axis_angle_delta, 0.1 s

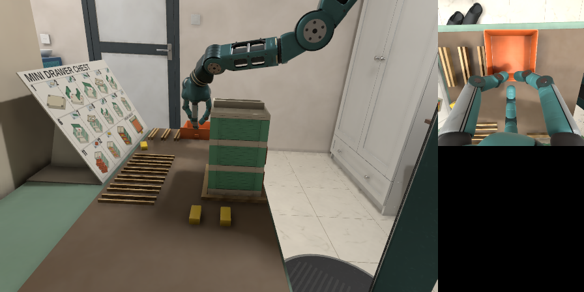R 558 153 82, 15 -20 -97, -98 -13 -13, 18, tips 0 -14 152, 13 7 152, -20 12 152. Base. Camera -42 783 345, 57 -73 -38, -77 -63 5

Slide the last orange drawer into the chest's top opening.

position: 0.0 0.0 -0.4; gripper: 1.9; thumb: 0.0 0.0 0.0; index: 0.0 0.0 0.0; middle: 0.0 0.0 0.0
base: 0.0 0.0 0.0
